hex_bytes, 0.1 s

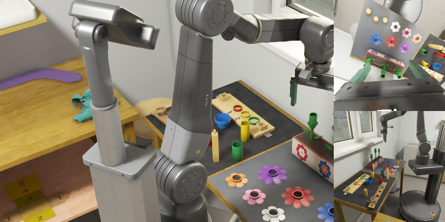R 339 898 1298, 0 100 0, -86 0 50, 110. Base. Camera 1966, -5 56 83, 100 9 0

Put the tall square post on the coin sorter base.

8028097FD80080080000083E8CA800
